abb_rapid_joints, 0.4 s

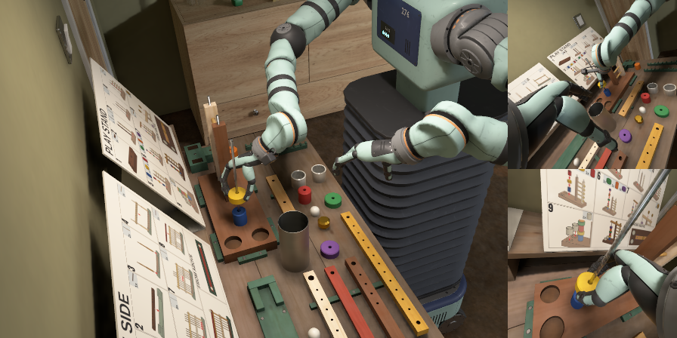R joints 81 -3 -80 54 63 -98 165, 549 132 128, 29 28 -91, 71 -70 0, 36, tips 13 14 104, 18 63 105, 4 64 105. L joints -20 71 28 134 113 -67 21, 327 314 261, 2 -31 -95, -88 45 -16, 81, tips 13 10 103, 18 -89 104, 3 -90 105. Torso joints 307. Base. Camera 691 941 882, -18 -75 -64, -95 30 -9
T_ROB_R: MoveAbsJ [81.4,-3.3,-80.1,54.3,63.2,-98.0,164.8], vmax, fine, tool0;
T_ROB_R: g_MoveTo 36.3;
T_ROB_R: Set_thumb [13.1,14.5,104.2];
T_ROB_R: Set_index [17.9,62.7,104.9];
T_ROB_R: Set_middle [3.7,63.9,104.9];
T_ROB_L: MoveAbsJ [-19.8,71.3,27.9,133.7,112.5,-67.0,21.5], vmax, fine, tool0;
T_ROB_L: g_MoveTo 80.6;
T_ROB_L: Set_thumb [12.7,10.3,103.3];
T_ROB_L: Set_index [17.8,-89.1,104.2];
T_ROB_L: Set_middle [3.4,-89.6,105.2];
Set_torso [307.3];
Set_base [0.0,0.0,0.0];

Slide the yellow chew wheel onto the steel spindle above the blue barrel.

T_ROB_R: MoveAbsJ [78.8,-6.6,-84.2,46.9,59.7,-90.0,162.5], vmax, fine, tool0;
T_ROB_R: g_MoveTo 21.3;
T_ROB_R: Set_thumb [13.7,25.1,102.4];
T_ROB_R: Set_index [17.5,57.1,104.0];
T_ROB_R: Set_middle [4.0,59.0,103.9];
T_ROB_L: MoveAbsJ [-19.8,71.2,27.8,133.7,112.5,-66.9,21.5], vmax, fine, tool0;
Set_base [0.1,-0.1,0.0];
